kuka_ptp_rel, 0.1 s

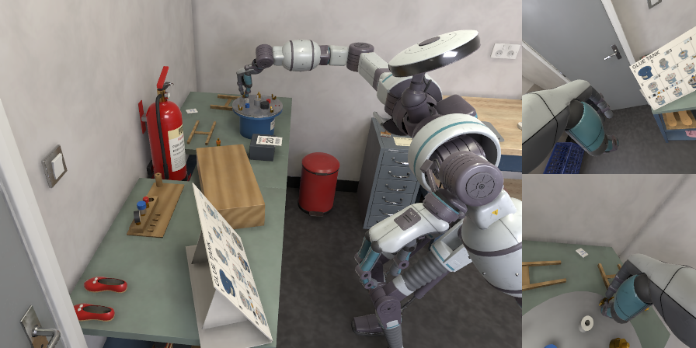R joints 119 91 -90 92 55 -70 65, 637 -811 177, 3 -3 -100, 54 -84 4, 5, tips 22 40 154, 24 76 155, 8 54 93. L joints 7 68 73 127 79 -108 26, 416 593 383, 0 0 -100, -97 -26 0, 40, tips 21 -27 153, 30 -88 155, 6 -88 154. Torso joints 400. Base. Camera 721 1152 1006, -8 -83 -56, -100 7 3

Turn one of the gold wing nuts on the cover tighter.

R: PTP_REL {A1 -0.42, A2 -1.41, A3 0.44, A4 -0.61, A5 -1.19, A6 -4.47, A7 5.85}
R: GRIP(4.3)
L: GRIP(40.6)
